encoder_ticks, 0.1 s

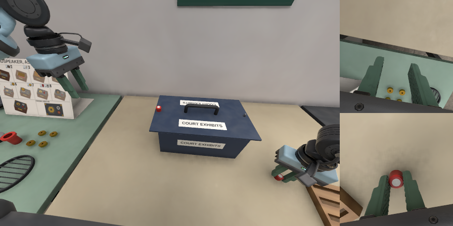R joints 114 80 -96 127 -96 83 -99, 380 -368 869, 0 0 -100, 55 84 0, 21. L joints 141 56 -90 95 105 -107 130, 498 344 1101, 0 0 -100, -100 1 0, 38. Torso joints 396. Base. Head 6 43. Camera 200 8 1305, 73 7 -68, 10 -100 0
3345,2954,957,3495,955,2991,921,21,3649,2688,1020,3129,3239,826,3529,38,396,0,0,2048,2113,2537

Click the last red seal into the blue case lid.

3358,2952,971,3495,973,3011,922,9,3649,2689,1020,3129,3239,826,3529,38,396,0,0,2048,2112,2537
